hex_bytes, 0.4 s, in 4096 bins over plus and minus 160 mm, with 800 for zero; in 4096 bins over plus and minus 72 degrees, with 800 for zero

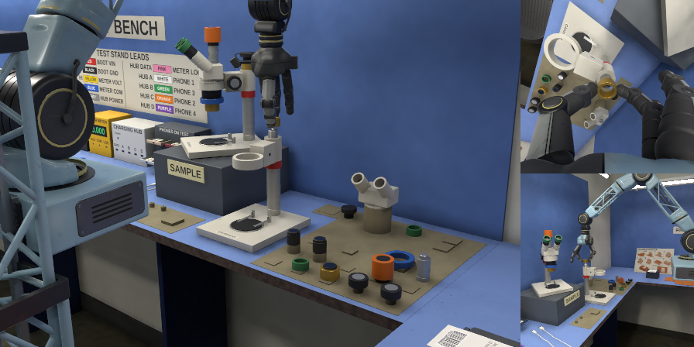R 26 315 1552, 1 100 4, 19 -4 98, 29, tips 0 -28 175, 30 94 176, 0 24 177, -30 95 176. Base. Camera 599, 0 29 96, 100 2 0

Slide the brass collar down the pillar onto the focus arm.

7FD7FF8597FA7F3800E84800800800800800800800800800800800800800800800
